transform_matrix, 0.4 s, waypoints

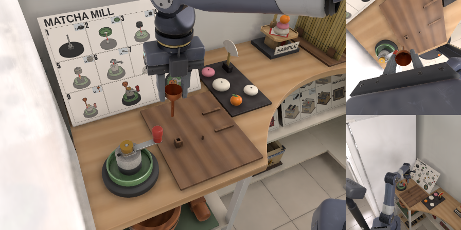R 509 -211 202, 0 0 -100, -93 -37 0, 38. Camera 453 244 596, 9 -70 -71, -99 -14 1
matrix: 0.372 -0.928 0.000 0.509 -0.928 -0.372 -0.002 -0.211 0.001 0.001 -1.000 0.202; gripper: 0.038

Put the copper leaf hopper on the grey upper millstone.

matrix: 0.269 -0.963 -0.003 0.594 -0.963 -0.269 0.000 -0.139 -0.001 0.002 -1.000 0.229; gripper: 0.027
